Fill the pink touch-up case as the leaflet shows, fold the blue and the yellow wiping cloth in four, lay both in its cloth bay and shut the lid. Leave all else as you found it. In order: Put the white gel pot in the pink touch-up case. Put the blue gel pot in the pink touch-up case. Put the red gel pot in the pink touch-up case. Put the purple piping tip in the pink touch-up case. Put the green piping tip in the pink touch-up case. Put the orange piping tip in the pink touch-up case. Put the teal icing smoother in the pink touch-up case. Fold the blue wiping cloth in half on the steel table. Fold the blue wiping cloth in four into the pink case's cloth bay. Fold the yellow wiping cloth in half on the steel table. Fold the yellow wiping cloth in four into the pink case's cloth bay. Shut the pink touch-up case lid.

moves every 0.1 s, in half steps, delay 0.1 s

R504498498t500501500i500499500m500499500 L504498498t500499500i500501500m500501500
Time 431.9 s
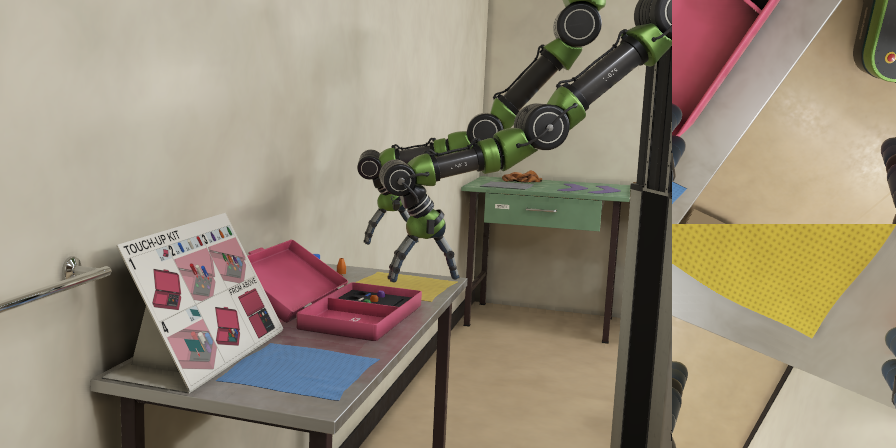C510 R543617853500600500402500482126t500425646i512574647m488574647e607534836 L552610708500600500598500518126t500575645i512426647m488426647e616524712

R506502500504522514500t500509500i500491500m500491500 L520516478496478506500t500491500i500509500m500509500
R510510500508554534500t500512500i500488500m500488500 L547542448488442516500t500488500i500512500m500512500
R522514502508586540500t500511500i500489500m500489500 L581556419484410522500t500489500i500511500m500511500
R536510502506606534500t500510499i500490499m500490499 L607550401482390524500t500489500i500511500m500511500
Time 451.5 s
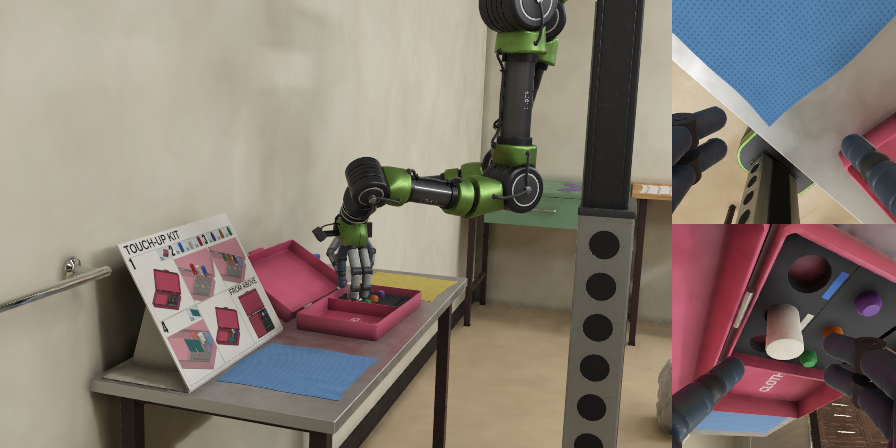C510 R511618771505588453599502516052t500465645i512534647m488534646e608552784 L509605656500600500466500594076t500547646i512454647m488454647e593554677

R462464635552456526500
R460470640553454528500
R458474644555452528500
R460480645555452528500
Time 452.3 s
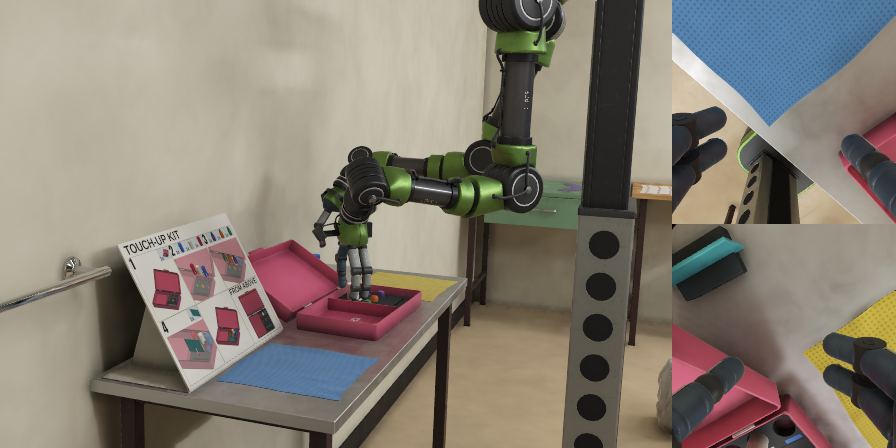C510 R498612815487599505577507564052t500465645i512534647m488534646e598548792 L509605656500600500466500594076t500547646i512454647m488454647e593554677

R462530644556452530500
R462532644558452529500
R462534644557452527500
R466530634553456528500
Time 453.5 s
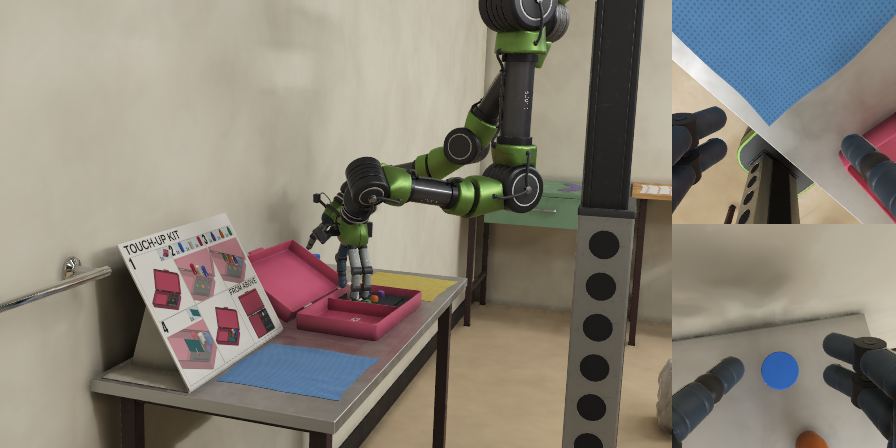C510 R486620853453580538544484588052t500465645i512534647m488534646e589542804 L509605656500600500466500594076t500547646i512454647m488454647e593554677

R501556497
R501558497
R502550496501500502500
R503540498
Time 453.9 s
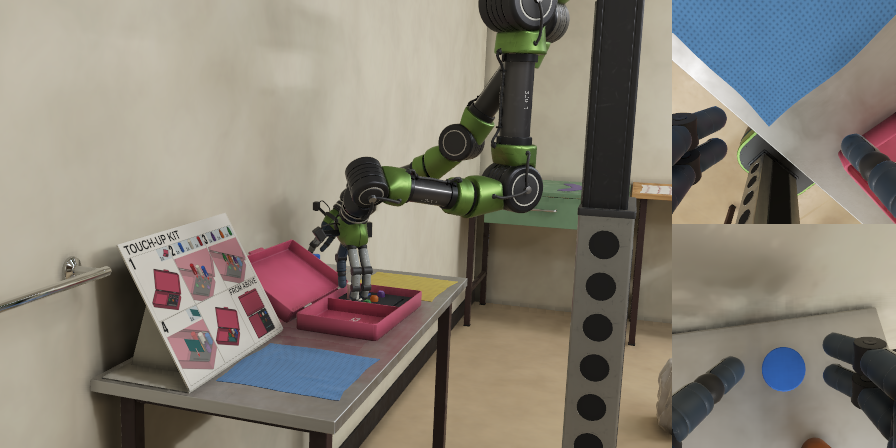C510 R486628853453580538543484589052t500465645i512534647m488534646e584538807 L509605656500600500466500594076t500547646i512454647m488454647e593554677

R503524498
hold
hold
hold
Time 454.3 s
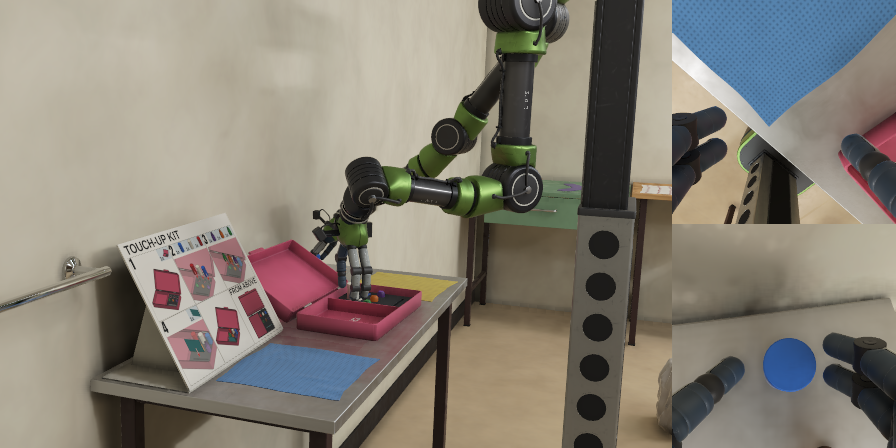C510 R486632852452579538544484588052t500465645i512534647m488534646e581536809 L509605656500600500466500594076t500547646i512454647m488454647e593554677

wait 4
R503498498
hold
hold
hold
R503496498t500504500i500496500m500496500
Rt500505500i500495500m500495500
Rt500505500i500495500m500495500
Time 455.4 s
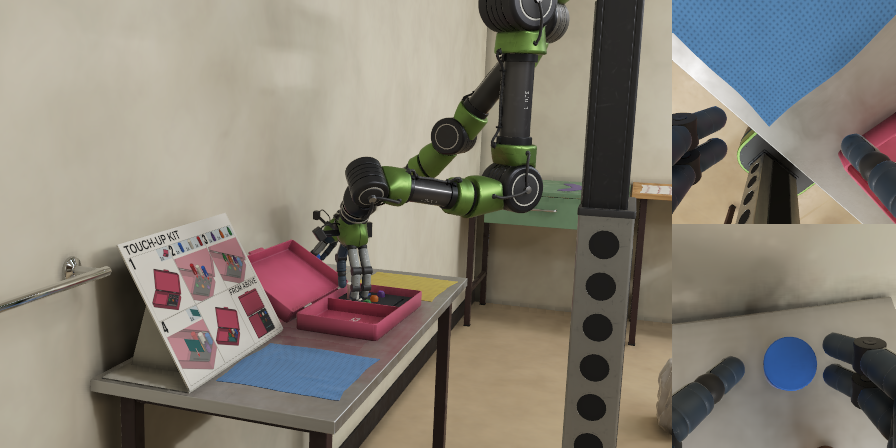C510 R486633852452579538544484588048t500466646i512532647m488532647e581536809 L509605656500600500466500594076t500547646i512454647m488454647e593554677

Rt500505500i500495500m500495500
Rt500505500i500495500m500495500
R502498499t500505500i500495500m500495500
Rt500505500i500495500m500495500
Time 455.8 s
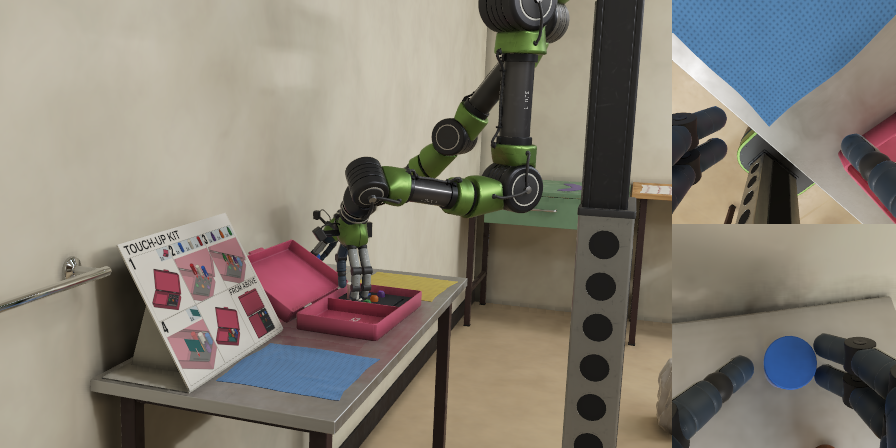C510 R486632852452579538544484588036t500473646i512526647m488526647e581536809 L509605656500600500466500594076t500547646i512454647m488454647e593554677

Rt500505500i500495500m500495500
Rt500505500i500495500m500495500
Rt500505500i500495500m500495500
Rt500499500i500500499m500495500
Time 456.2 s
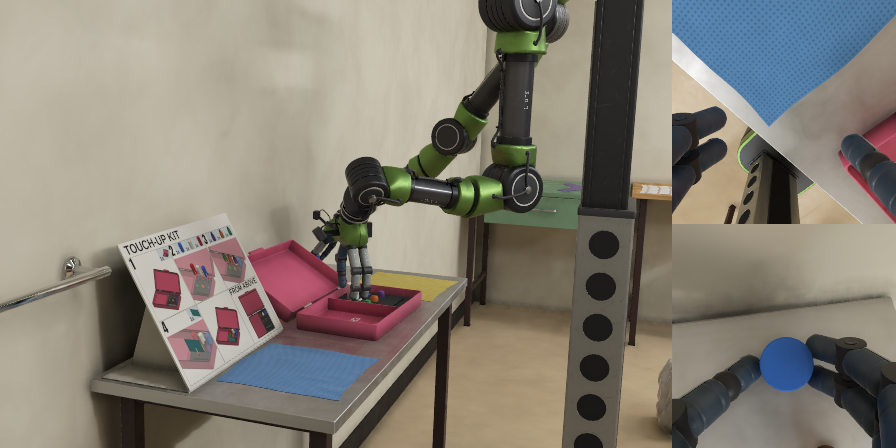C510 R486632852452579538544484588027t500477646i512522647m488521647e581536809 L509605656500600500466500594076t500547646i512454647m488454647e593554677

Rt500504499i500497499m500498499
Rt500509497i500493498m500495498
Rt500515495i500490497m500492497
Ri500489497m500491497
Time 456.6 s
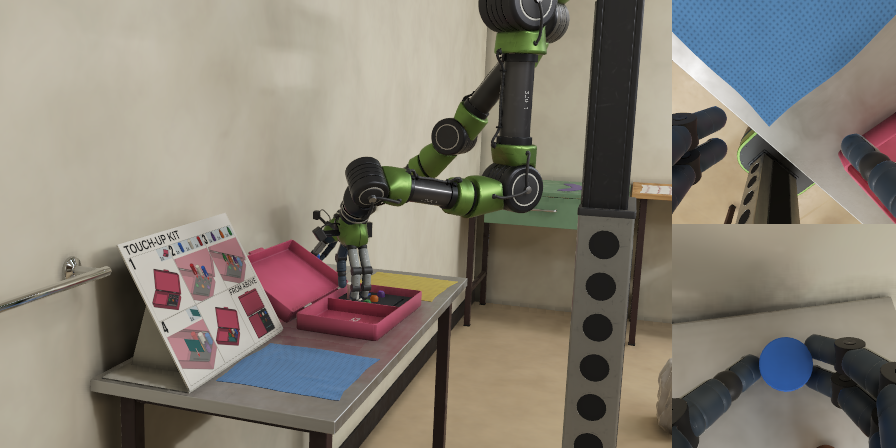C510 R486633852452579538544484588024t500479645i512521646m488520646e581536809 L509605656500600500466500594076t500547646i512454647m488454647e593554677

Rm500490497
R502490499
R502468499
R505442493500498500500
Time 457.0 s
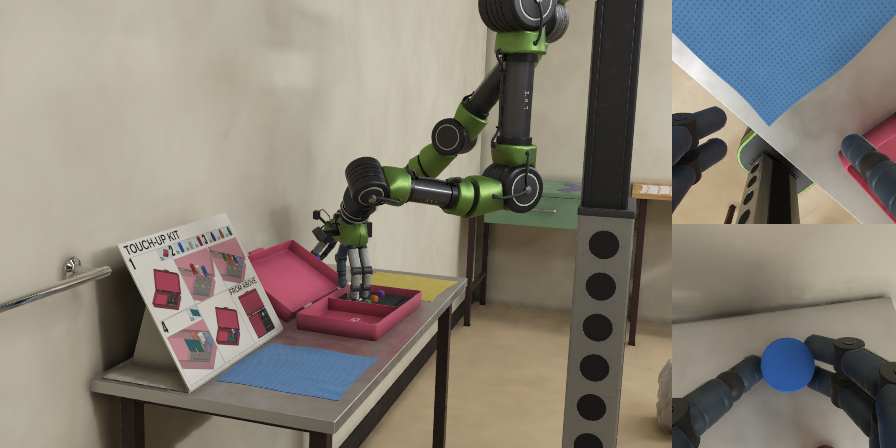C510 R486632852452579538544484589024t500479645i512521646m488520646e582537808 L509605656500600500466500594076t500547646i512454647m488454647e593554677

R513424474500488500500
R526424448500476500500
R540440417500460500500
R551458392500448500500
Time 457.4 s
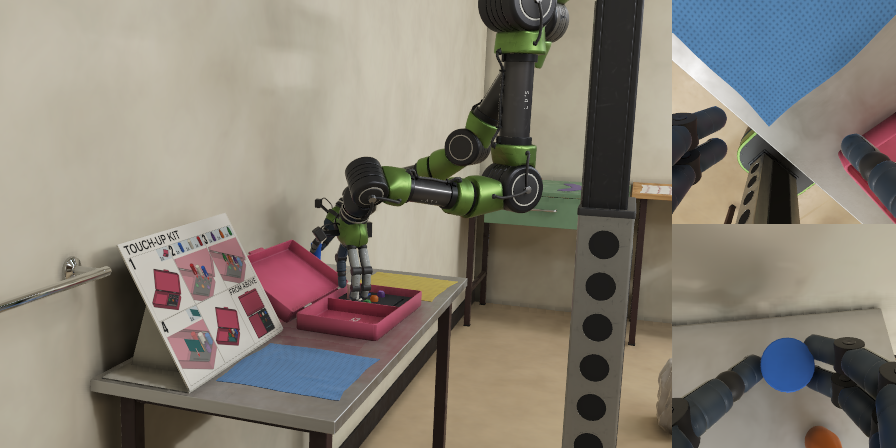C510 R489621846449579533535484592024t500479645i512521646m488520646e593545801 L509605656500600500466500594076t500547646i512454647m488454647e593554677

R558474375500440500500
R558482368500436500500
R559486365500434500500
R558486363498432501500
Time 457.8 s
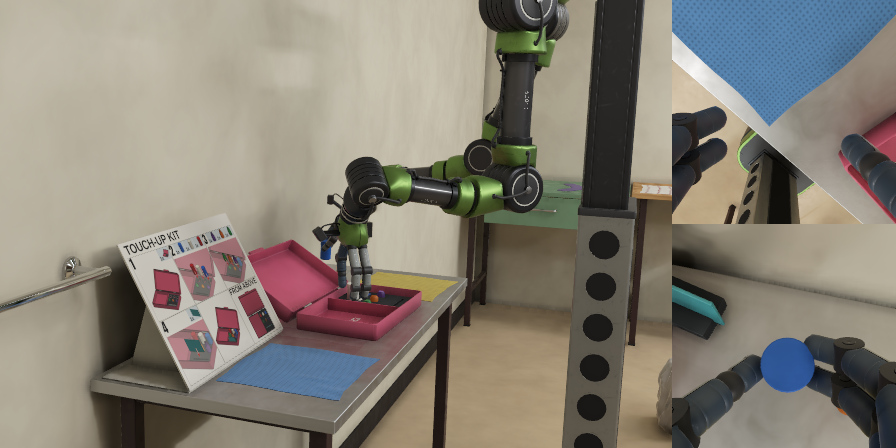C510 R497617826441579516504483599024t500479645i512521646m488520646e604550793 L509605656500600500466500594076t500547646i512454647m488454647e593554677

R560486362498432501500
R560486362498432501500
R560486362498432501500
R558486363498432501500
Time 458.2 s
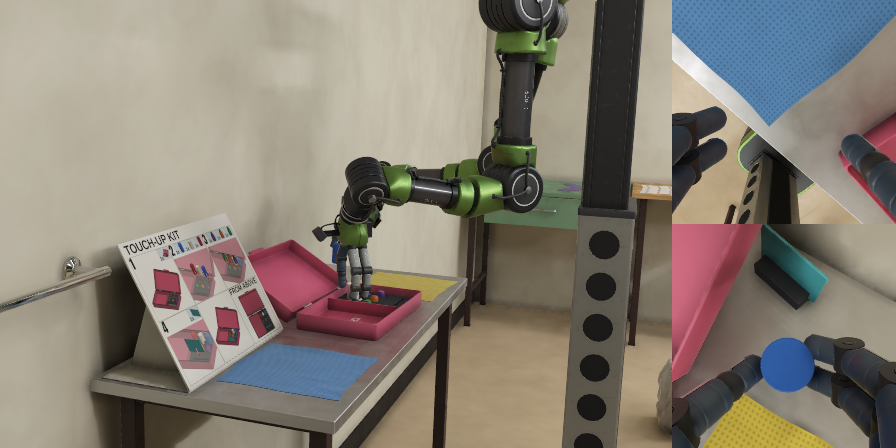C510 R506615805439579494469483594024t500479645i512521646m488520646e611552788 L509605656500600500466500594076t500547646i512454647m488454647e593554677

R558486363500432500500
R556490364499432498500
R553502371499436498500
R547520385497442499500
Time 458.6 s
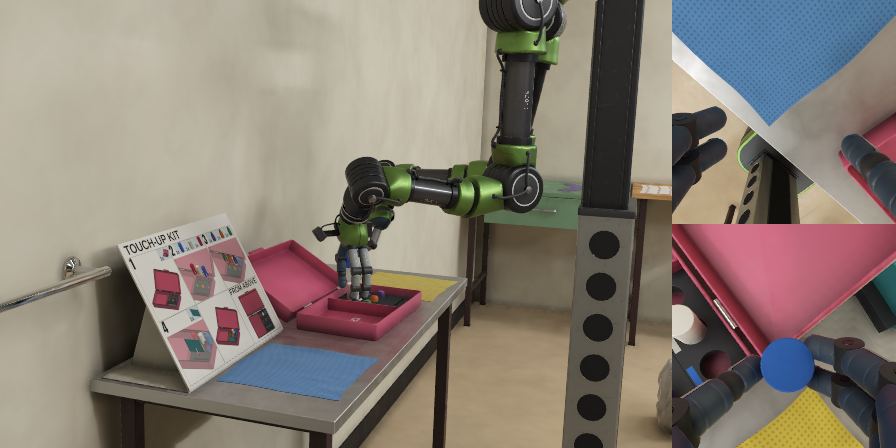C510 R515614784445580474439483577024t500479645i512521646m488520646e615553784 L509605656500600500466500594076t500547646i512454647m488454647e593554677

R533546417498458501500
R522564450
R512556477
R507534492
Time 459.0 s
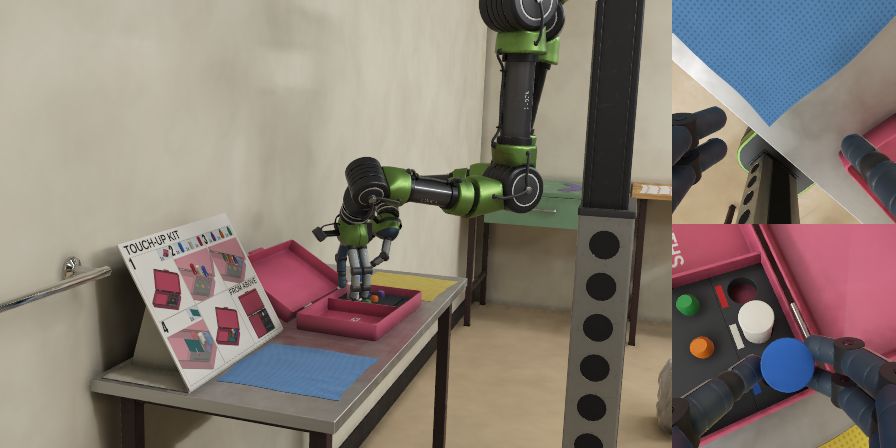C510 R519622774451579464426484566024t500479645i512521646m488520646e615553783 L509605656500600500466500594076t500547646i512454647m488454647e593554677

hold
hold
hold
hold
hold
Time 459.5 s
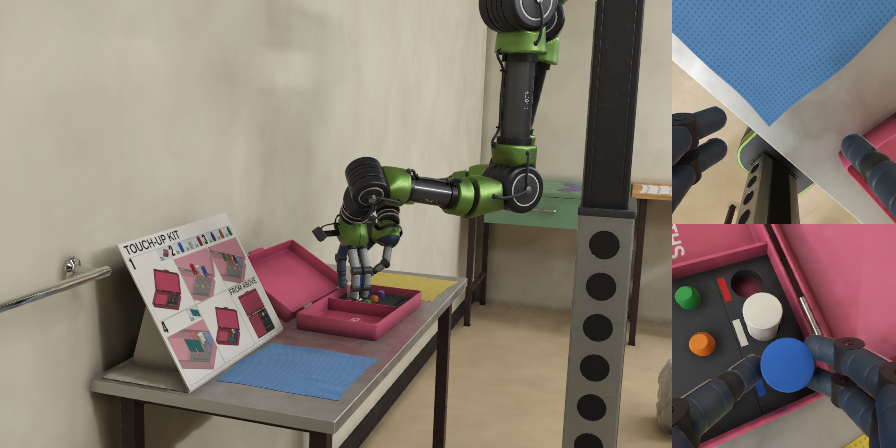C510 R519623773451579464426484565024t500479645i512521646m488520646e614553783 L509605656500600500466500594076t500547646i512454647m488454647e593554677

hold
R501500502
hold
R501500502
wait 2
R500502500
R500506500501500497500
R498510501
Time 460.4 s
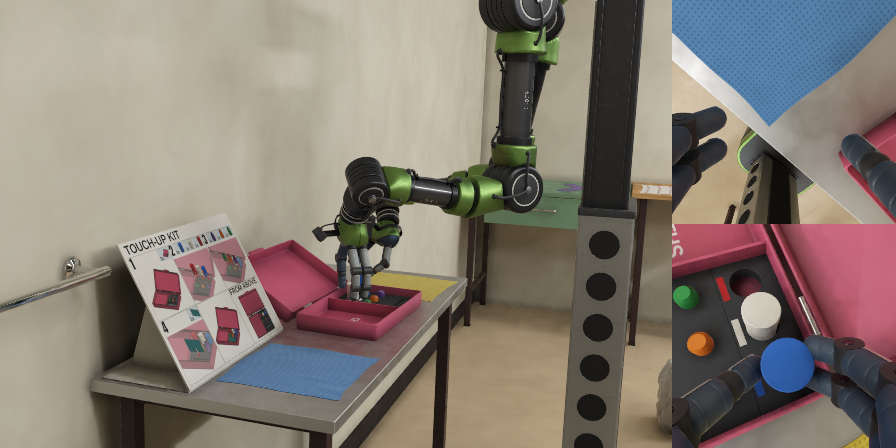C510 R519624773451579464426484565024t500479645i512521646m488520646e614553783 L509605656500600500466500594076t500547646i512454647m488454647e593554677

R498512501502500496500
R498514501502500496500
R500514500
R501514502501500497500
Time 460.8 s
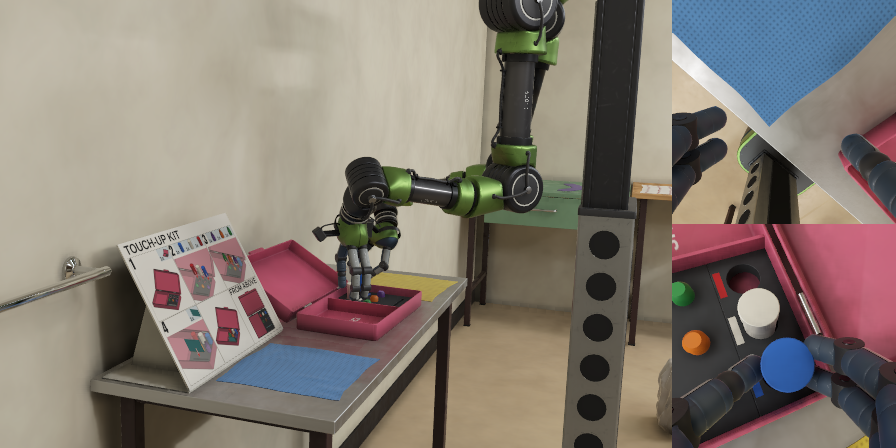C510 R518626774452581465426484565024t500479645i512521646m488520646e612553784 L509605656500600500466500594076t500547646i512454647m488454647e593554677

R503514501
R501514502
R503516501
R502514499
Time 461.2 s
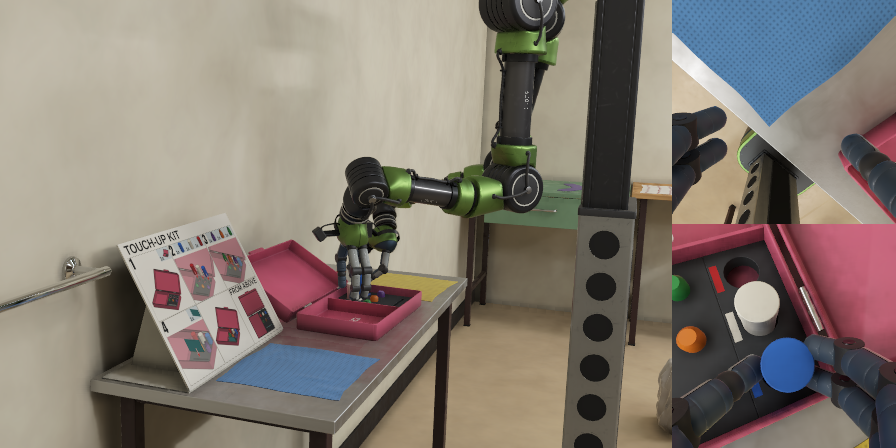C510 R518628774453581465425485565024t500479645i512521646m488520646e610552784 L509605656500600500466500594076t500547646i512454647m488454647e593554677

R502514499
R502514499
R503514501
R503514501
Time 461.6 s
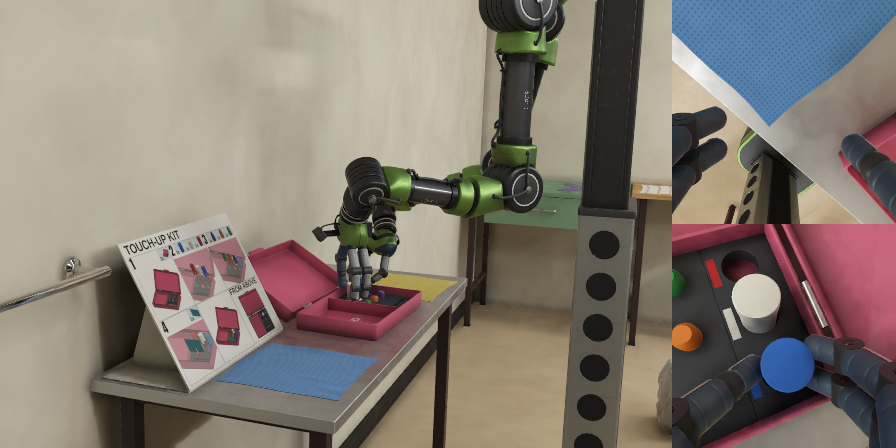C510 R518631774453581465425485565024t500479645i512521646m488520646e609552784 L509605656500600500466500594076t500547646i512454647m488454647e593554677

R503512501
R503498501
hold
hold
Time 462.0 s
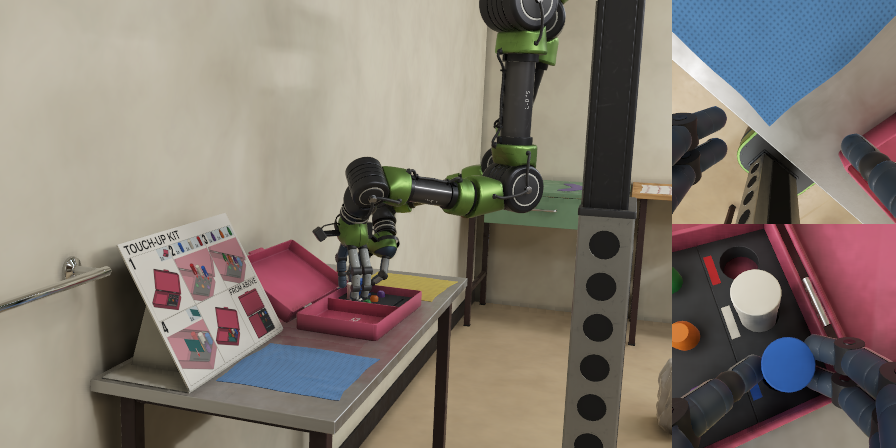C510 R518632774453581465426485565024t500480645i512521647m488520646e609552784 L509605656500600500466500594076t500547646i512454647m488454647e593554677

hold
hold
hold
Rt500511496m500490496 Lt500499500
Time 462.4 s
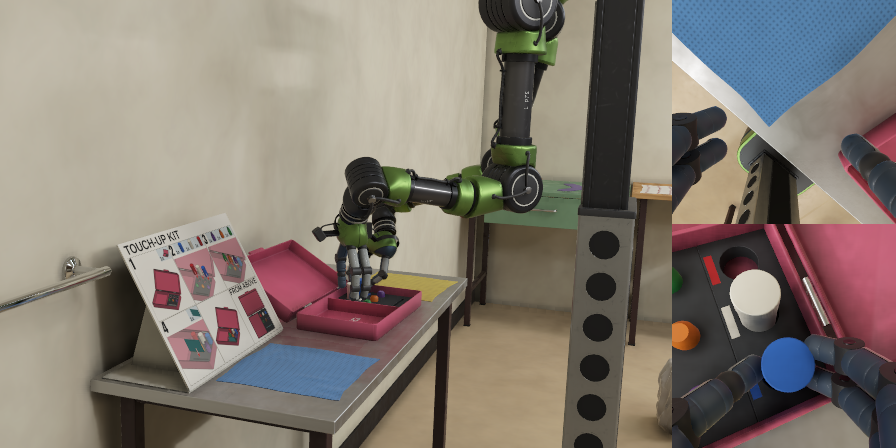C510 R518631774453581465425485565024t500480645i512521647m488520646e609552784 L509605656500600500466500594076t500547646i512454647m488454647e593554677

Rt500505499i500495499m500495499 Lt500491500i500509500m500509500
Rt500499500i500501500m500501500 Lt500488500i500511500m500511500
Rt500499500i500502500m500502500 Lt500488500i500511500m500511500
Rt500498500i500503500m500503500 Lt500488500i500512500m500512500
Rt500498500 Lt500498500i500501500m500501500
